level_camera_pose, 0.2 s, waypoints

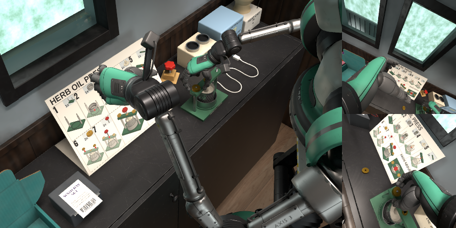R 93 1009 1025, 1 100 0, -100 1 8, 42, tips 15 18 124, 24 75 125, 6 75 125, -10 40 65, -22 39 57. L -98 605 662, 15 55 82, 99 -6 -14, 96, tips 15 12 123, 21 -106 124, 4 -106 125, -13 -107 122, -28 -104 102. Base. Camera 1150, 0 75 66, 100 0 0
R523752506501600500400501508042t500500500i500500500m500500500r500500500l500500500 L476651416515555582599494486096t500500500i500500500m500500500r500500500l500500500 B500500500

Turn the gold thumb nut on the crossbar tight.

R523752507500600499405500469042m500501500r500500502l500500501 L476651415
